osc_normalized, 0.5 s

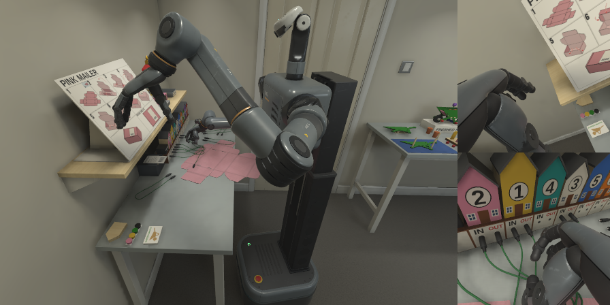R 475 -473 57, 30 35 -89, 57 -81 -13, 11, tips 17 27 107, 26 65 109, 6 44 75, -13 40 67. L 556 241 523, 0 0 -100, -100 0 0, 96, tips 17 13 122, 29 -106 123, 6 -107 125, -18 -107 121. Base. Camera 428 817 743, -13 -85 -51, -99 15 0

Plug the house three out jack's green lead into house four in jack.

[-0.067, 0.409, -0.007, -0.015, -0.038, 0.553, 0.78, 0.000, 0.000, 0.000, 0.000, 0.000, 0.000, 0.000, 0.000, 0.000, 0.000, 0.000, 0.000, 0.000, 0.000, 0.000, 0.000, 0.000, 0.000, -1.00, 0.000, 0.000, 0.000, 0.000, 0.000, 0.000, 0.000, 0.000, 0.000, 0.000, 0.000, 0.000, 0.000, 0.000, 0.000]
